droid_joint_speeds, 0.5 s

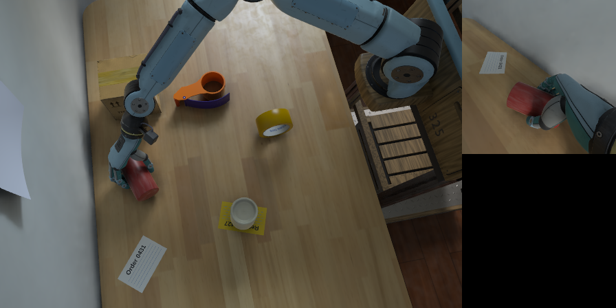R joints 29 67 48 80 -11 21 -19, 964 58 37, -17 39 -91, 92 40 0, 59, tips 16 10 124, 21 84 125, 4 84 125, -13 82 122, -28 83 109. Torso joints 550. Camera 754 353 1002, -6 -31 -95, -98 18 0

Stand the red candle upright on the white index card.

[-0.39, -0.42, -0.43, 0.12, -0.09, -0.15, 0.29, 0.55, 0.000, 0.000, 0.000, 0.000, -0.005, -0.002, 0.000, -0.005, -0.001, -0.001, -0.003, -0.001, -0.001, -0.003, -0.001, 0.000]
